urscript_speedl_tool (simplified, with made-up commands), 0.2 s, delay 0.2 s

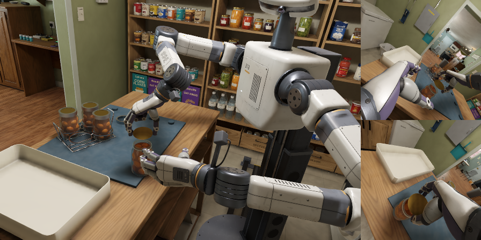R -93 444 771, -2 100 0, -99 -2 -13, 66, tips 15 6 125, 24 88 126, 6 86 126, -10 41 63, -21 39 57. L -8 395 582, -22 26 94, 97 0 23, 96, tips 15 9 124, 21 -102 125, 4 -102 126, -13 -103 122, -27 -99 105. Base. Camera 623, 4 45 89, 100 -8 0

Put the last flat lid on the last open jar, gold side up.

right: speedl(in_tool([-0.002, -0.002, 0.056, 0.01, 0.04, 0.00]), a=5)
right: rq_move(83)
right: set_thumb([0.000, 0.000, 0.000])
right: set_index([0.000, 0.000, 0.000])
right: set_middle([0.000, 0.000, 0.000])
right: set_ring([0.000, 0.000, 0.000])
right: set_little([0.000, 0.000, 0.000])
left: speedl(in_tool([0.000, 0.000, 0.000, 0.00, 0.00, 0.00]), a=5)
left: rq_move(0)
left: set_thumb([0.000, 0.000, 0.000])
left: set_index([0.000, 0.000, 0.000])
left: set_middle([0.000, 0.000, 0.000])
left: set_ring([0.000, 0.000, 0.000])
left: set_little([0.000, 0.000, 0.000])
set_base([0.000, 0.000, 0.00])
